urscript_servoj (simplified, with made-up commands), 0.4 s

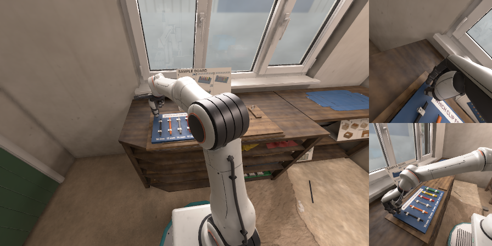R joints -21 20 87 -15 42 -4, 707 259 66, -1 0 -100, 96 28 -1, 7, tips 20 53 178, 30 84 178, 5 77 175, -14 57 94, -31 56 84. Torso joints 284. Base. Head -7 42. Camera 25 147 577, 74 -9 -67, -12 -99 0
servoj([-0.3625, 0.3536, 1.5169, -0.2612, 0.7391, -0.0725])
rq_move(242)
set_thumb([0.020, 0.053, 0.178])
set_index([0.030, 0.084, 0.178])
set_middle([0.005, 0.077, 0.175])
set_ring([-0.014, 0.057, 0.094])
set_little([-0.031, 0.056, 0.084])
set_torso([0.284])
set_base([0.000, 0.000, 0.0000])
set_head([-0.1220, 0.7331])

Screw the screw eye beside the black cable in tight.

servoj([-0.4592, 0.3786, 1.4851, -0.7313, 0.9062, 0.5999])
rq_move(255)
set_thumb([0.023, 0.059, 0.177])
set_middle([0.006, 0.068, 0.170])
set_little([-0.030, 0.056, 0.084])
set_head([-0.1219, 0.7320])
